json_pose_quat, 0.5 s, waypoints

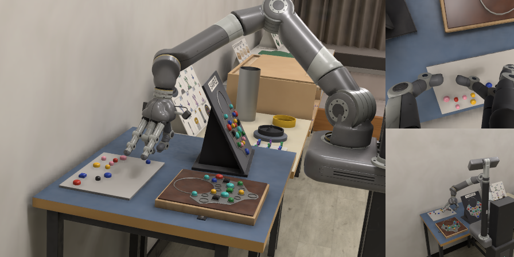R 635 96 902, 2 14 -99, 20 97 14, 25, tips 0 -25 158, 30 120 161, 0 23 160, -30 121 160. Camera 74 1777 1525, 24 -93 -29, -96 -28 8
{"arm": {"position": [0.635, 0.096, 0.902], "rotation": [0.003, 0.103, 0.992, 0.070], "gripper": 0.025, "thumb": [0.000, -0.025, 0.158], "index": [0.030, 0.120, 0.161], "middle": [0.000, 0.023, 0.160], "ring": [-0.030, 0.121, 0.160]}}

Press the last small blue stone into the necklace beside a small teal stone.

{"arm": {"position": [0.666, 0.069, 0.875], "rotation": [0.007, 0.091, 0.993, 0.069], "thumb": [0.000, -0.026, 0.158], "index": [0.030, 0.123, 0.158], "ring": [-0.030, 0.126, 0.156]}}
